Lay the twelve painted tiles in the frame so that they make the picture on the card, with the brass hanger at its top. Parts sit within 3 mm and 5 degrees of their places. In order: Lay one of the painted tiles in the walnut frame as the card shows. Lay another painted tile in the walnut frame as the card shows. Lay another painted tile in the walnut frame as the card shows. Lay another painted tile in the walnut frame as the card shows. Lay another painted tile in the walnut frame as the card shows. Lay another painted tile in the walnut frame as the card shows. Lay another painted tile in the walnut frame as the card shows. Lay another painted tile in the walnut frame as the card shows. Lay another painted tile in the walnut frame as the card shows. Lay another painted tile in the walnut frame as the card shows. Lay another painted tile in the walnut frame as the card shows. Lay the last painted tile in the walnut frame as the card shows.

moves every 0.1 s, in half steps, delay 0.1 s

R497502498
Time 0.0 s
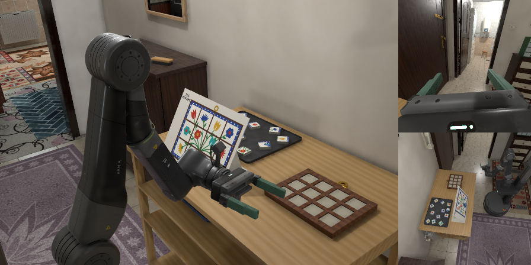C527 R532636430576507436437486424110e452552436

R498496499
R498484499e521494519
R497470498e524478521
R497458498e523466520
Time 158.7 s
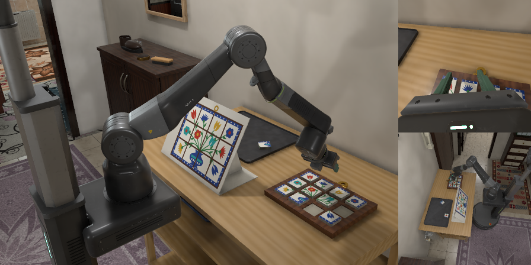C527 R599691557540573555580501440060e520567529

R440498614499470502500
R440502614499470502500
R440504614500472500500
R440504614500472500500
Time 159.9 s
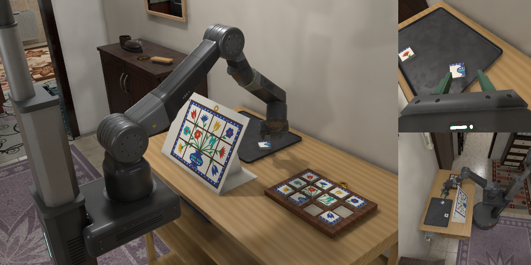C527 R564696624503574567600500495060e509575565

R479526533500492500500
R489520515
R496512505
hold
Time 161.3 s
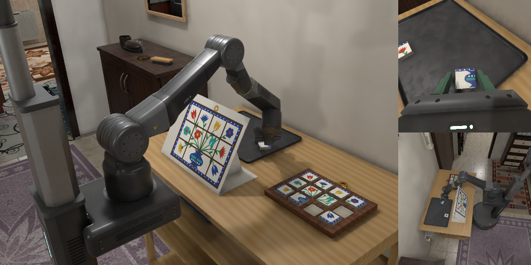C527 R559707632499574567600500502060e511585571

hold
hold
R498500501498500499460
R498500501498500499460
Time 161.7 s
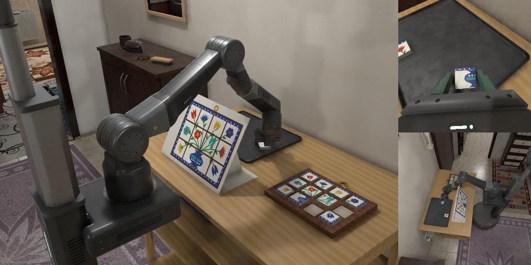C527 R559708632499574567600500502060e511586571

R498500501500500500460
R498502499500500500460
R500502500500500500490
R498502501500500500490
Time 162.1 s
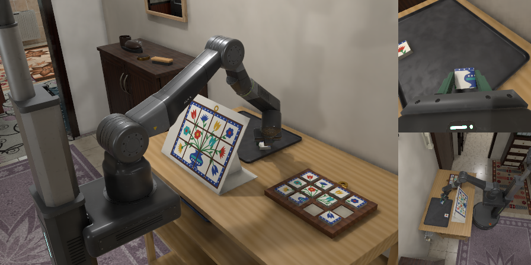C527 R559708632499574567600500502049e511586571

R498502501500500500490
R498502501
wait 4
R498494501
R498486501
R499474502
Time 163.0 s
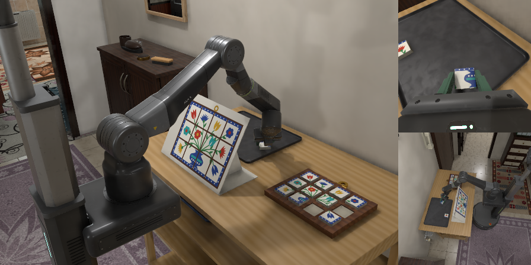C527 R559707632499574567600500502049e510585571

R499466498
R500460479498490493500
R504460459495478488500
R508468438491466483500
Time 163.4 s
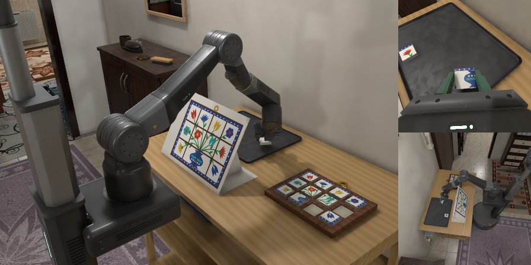C527 R559701630498575567600498505049e509580569

R511478422487456479500
R510484411487450479500
R512488405486448479500
R513490404485448481500
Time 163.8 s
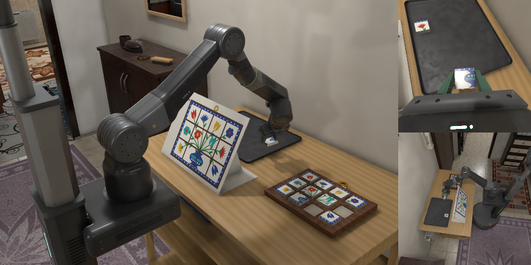C527 R562695612488581558590484540049e511573559

R513494404484446483500
R513498402486444485500
R512498399485444487500
R512498399485444489500
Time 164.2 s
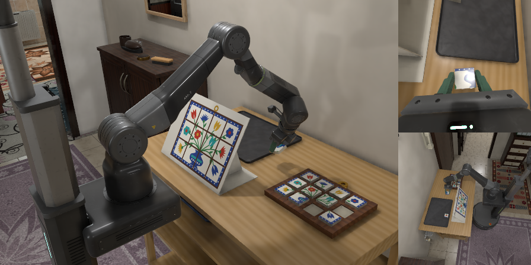C527 R565693593480587545569480570049e514571554

R512500397483444493500
R513502395484444497500
R513504395485444500500
R512504393485444502500
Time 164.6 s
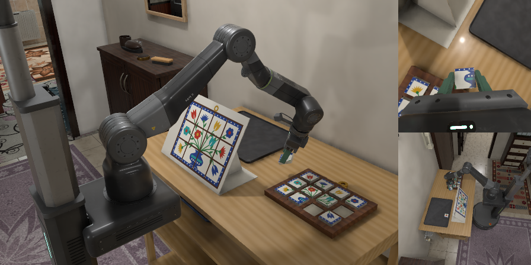C527 R569692568468592522528487595049e518573546

R512504391484442505500
R513506389484444510500
R513508387483444514500
R514508385483446520500
